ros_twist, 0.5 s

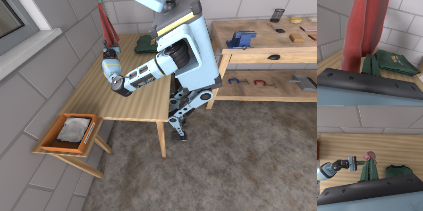R 566 -189 1281, 41 0 -91, 23 -97 10, 1. L 549 -156 1007, 11 -99 -3, -99 -11 -1, 2. Base. Camera 55 823 1481, 13 -62 -77, -99 -11 -8

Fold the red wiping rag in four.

right_twist: {linear: {x: -0.011, y: -0.002, z: -0.012}, angular: {x: 0.12, y: 0.05, z: -0.12}}
right_gripper: {position: 0.000}
left_twist: {linear: {x: -0.010, y: 0.056, z: 0.012}, angular: {x: 0.09, y: 0.00, z: 0.00}}
left_gripper: {position: 0.000}
cmd_vel: {linear: {x: 0.000, y: 0.000}, angular: {z: 0.000}}
